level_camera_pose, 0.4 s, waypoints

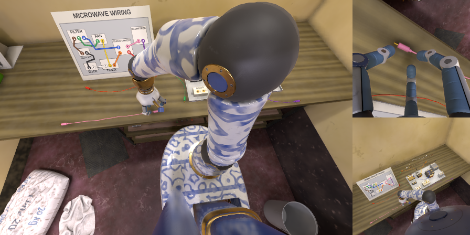R -117 563 301, -4 100 -1, -99 -4 -15, 35, tips 0 -39 147, 16 10 146, -16 9 147. Base. Head -7 66. Camera 1454, 0 91 41, 100 0 0
R471641325496600499401496485035t500500500i500500500m500500500 B500500500 E500500

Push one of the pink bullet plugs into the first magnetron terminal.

R471647324496600498402496479035
